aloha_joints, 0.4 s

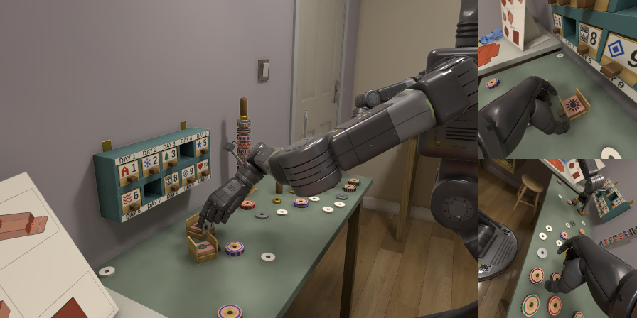R joints 67 79 -86 130 93 -45 -32, 301 -217 132, 0 0 -100, 26 97 -1, 45, tips 15 6 124, 15 88 125, 6 44 74, -10 40 66, -21 39 59. L joints 59 45 -80 93 23 -90 148, 544 327 59, 45 -4 -89, -8 -100 0, 44, tips 14 -6 124, 14 -87 125, 6 -43 74, -10 -40 66, -21 -39 59. Torso joints 309. Base. Camera 13 1037 499, 50 -81 -29, -85 -52 -1
[1.023, 0.784, -1.393, 1.626, 0.397, -1.578, 2.577, 0.46, 0.014, -0.006, 0.124, 0.014, -0.087, 0.125, 0.006, -0.043, 0.074, -0.010, -0.040, 0.066, -0.021, -0.039, 0.059, 1.171, 1.382, -1.492, 2.266, 1.618, -0.787, -0.562, 0.47, 0.015, 0.006, 0.124, 0.015, 0.088, 0.125, 0.006, 0.044, 0.074, -0.010, 0.040, 0.066, -0.021, 0.039, 0.059, 0.309, 0.000, 0.000, 0.000]

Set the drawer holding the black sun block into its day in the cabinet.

[1.008, 0.751, -1.376, 1.600, 0.386, -1.633, 2.649, 0.47, 0.014, -0.006, 0.124, 0.014, -0.087, 0.125, 0.007, -0.043, 0.074, -0.010, -0.040, 0.066, -0.021, -0.039, 0.060, 1.170, 1.382, -1.493, 2.266, 1.618, -0.787, -0.563, 0.47, 0.015, 0.006, 0.124, 0.015, 0.088, 0.125, 0.006, 0.044, 0.074, -0.010, 0.040, 0.066, -0.021, 0.039, 0.059, 0.309, 0.000, 0.000, 0.000]
